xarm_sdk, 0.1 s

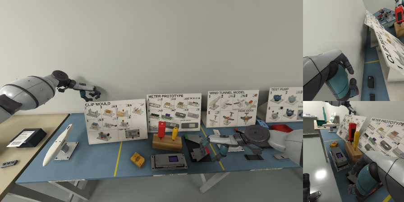R 389 -342 87, -30 30 -91, 71 71 0, 34, tips 21 31 153, 30 85 154, 6 86 154. L 800 430 204, 5 -11 -99, -48 87 -13, 6, tips 24 -39 133, 27 -77 136, 9 -54 93. Base. Camera 132 -3 689, 79 -3 -61, -4 -100 0
right.set_servo_cartesian([389.0, -342.2, 87.5, 179.8, -25.0, 135.1])
right.set_gripper_position(244)
right.move_thumb(20.9, 30.8, 152.9)
right.move_index(29.8, 84.8, 154.3)
right.move_middle(6.1, 85.8, 154.2)
left.set_servo_cartesian([800.1, 430.1, 204.1, -172.7, -0.4, -151.3])
left.set_gripper_position(43)
left.move_thumb(24.1, -39.3, 132.9)
left.move_index(26.6, -77.0, 135.9)
left.move_middle(8.8, -54.4, 93.0)
base.move(0.0, 0.0, 0.0)

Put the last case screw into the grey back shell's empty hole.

right.set_servo_cartesian([388.8, -341.8, 87.2, 179.8, -25.1, 135.1])
right.move_thumb(21.1, 30.8, 153.0)
right.move_index(29.8, 84.7, 154.3)
left.set_servo_cartesian([802.3, 428.3, 154.2, -173.1, -0.3, -151.7])
left.set_gripper_position(46)
left.move_thumb(24.1, -39.4, 132.9)
left.move_middle(8.8, -54.5, 92.8)
base.move(-0.1, -0.1, 0.0)
